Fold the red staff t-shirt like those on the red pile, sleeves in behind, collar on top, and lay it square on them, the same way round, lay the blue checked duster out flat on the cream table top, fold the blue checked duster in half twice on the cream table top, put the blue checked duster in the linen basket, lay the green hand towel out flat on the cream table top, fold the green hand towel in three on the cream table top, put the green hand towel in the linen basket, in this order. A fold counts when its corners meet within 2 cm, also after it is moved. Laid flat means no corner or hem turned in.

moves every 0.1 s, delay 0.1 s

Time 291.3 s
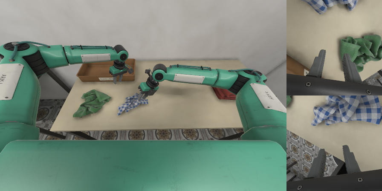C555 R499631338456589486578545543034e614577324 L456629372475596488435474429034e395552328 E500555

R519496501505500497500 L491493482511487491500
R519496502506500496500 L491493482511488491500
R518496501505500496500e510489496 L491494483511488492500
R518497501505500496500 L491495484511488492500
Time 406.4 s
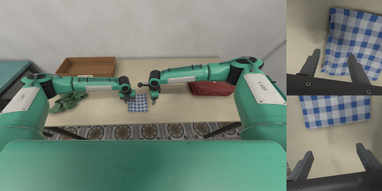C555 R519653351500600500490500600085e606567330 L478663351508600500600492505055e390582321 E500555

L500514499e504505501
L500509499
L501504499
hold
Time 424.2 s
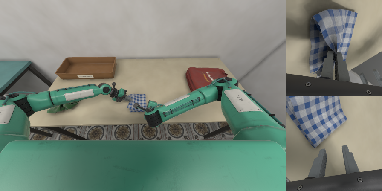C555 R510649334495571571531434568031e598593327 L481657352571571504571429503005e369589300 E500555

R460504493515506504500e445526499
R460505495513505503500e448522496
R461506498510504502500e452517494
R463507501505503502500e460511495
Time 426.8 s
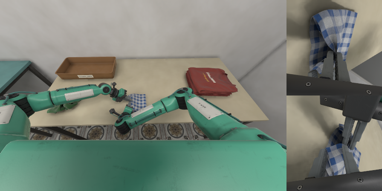C555 R475661343501550587543421545031e560608324 L481657352571571504571429503005e369589300 E500555

R501500501
R501500500500500500503
R501499499
hold
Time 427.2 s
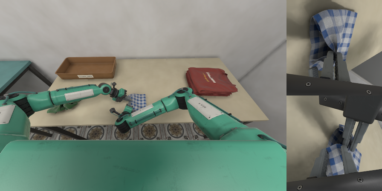C555 R475661344501550587542421545030e560608324 L481657352571571504571429503005e369589300 E500555

hold
hold
hold
R501499499500500501491
hold
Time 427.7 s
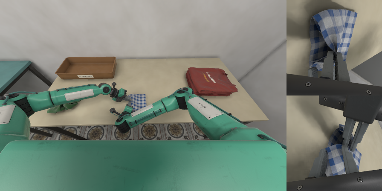C555 R475661344501550587543421545027e560608324 L481657352571571504571429503005e369589300 E500555

R501499499500500500491
hold
R500499500500500500495
hold
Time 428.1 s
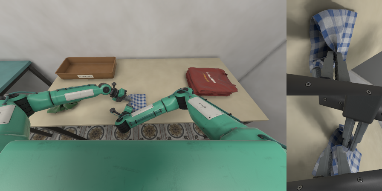C555 R475661344501550586543422545004e560608324 L481657352571571504571429503005e369589300 E500555

R501499499500500500497
hold
hold
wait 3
R499498495
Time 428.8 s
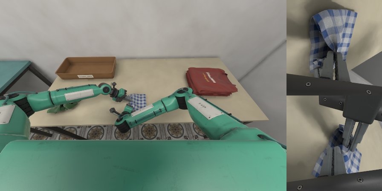C555 R475661344501550586543422545002e560608324 L481657352571571504571429503005e369589300 E500555

R498496492
R497495490
R498495490
hold
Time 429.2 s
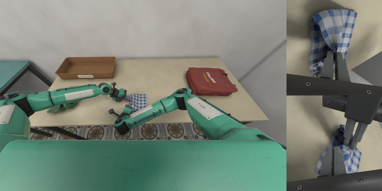C555 R474660341501550586543422545002e559609324 L481657352571571504571429503005e369589300 E500555

hold
R501499499
hold
L501499499500500500519
L502498499
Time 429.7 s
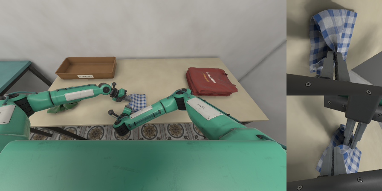C555 R474660340501550586543422545002e558609323 L481657352571571504571429503005e369589300 E500555

hold
L503497499
L503497499
L504496499
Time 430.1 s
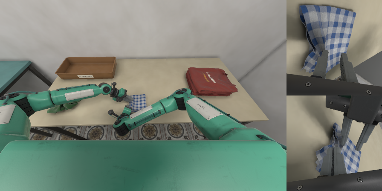C555 R474660340501550586543422545002e558609323 L482657352571571504570429503024e369589300 E500555

hold
L503497499
hold
L502498499
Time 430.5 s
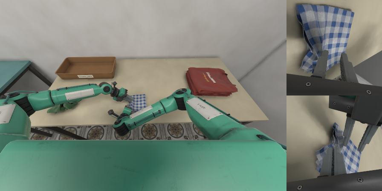C555 R474660340501550586543422545002e558609323 L482656352571571504570429503024e370589300 E500555

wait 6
L502499499
hold
hold
hold
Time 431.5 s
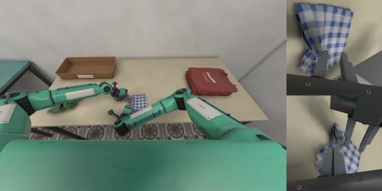C555 R474660340501550586543422545002e558609323 L483656352571571504570429503024e370589301 E500555

L494499501500499499503
L488499503500497497500
R500499499 L481501505501495495500
L478503507501494494500
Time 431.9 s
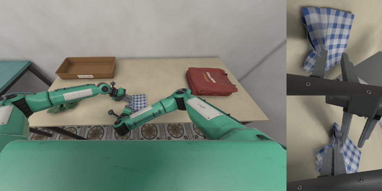C555 R473660340501550586543422545002e558609323 L479656353573568506568427506027e368589299 E500555

L478506509500495495500
L481510510
L487515509
L491516507
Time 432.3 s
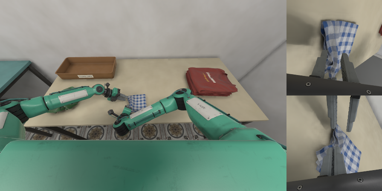C555 R473660340501550586543422545002e558609324 L470659357576564510563423509027e365592292 E500555

L496515504
L500511502
L502506500e504502504
hold
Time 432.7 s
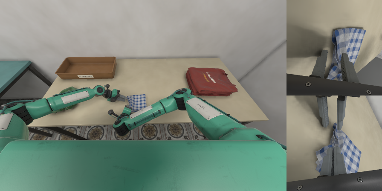C555 R473660340501550586543422545002e558609323 L468666359576564510563423509027e366595291 E500555

hold
hold
L502497496501501499503
L504495493501502498500
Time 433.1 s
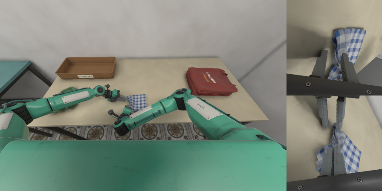C555 R473660340501550586543422545002e558609323 L468666359576564510563423509029e366595292 E500555

L506493490500503496500
L508492489500504495500
L509495489501504496500
L510497492501503497500
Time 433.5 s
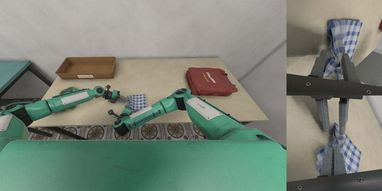C555 R473660340501550586543422545002e558609323 L471663355580559507559419505030e366596290 E500555

L511501496
L511505498
L509505499
L507503500
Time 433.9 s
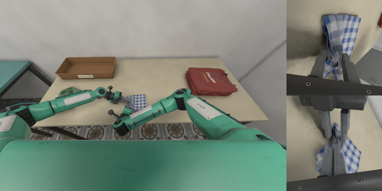C555 R473660340501550586543422545002e558609323 L475665354582558505558418504030e367599290 E500555

L504501500
hold
hold
hold
L501499499500500500470
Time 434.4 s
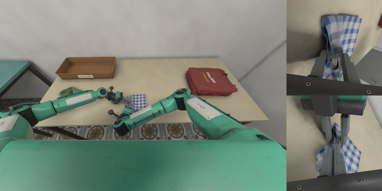C555 R473660340501550586543422545002e558609323 L476665354581558505558418504030e368600291 E500555

hold
hold
hold
hold
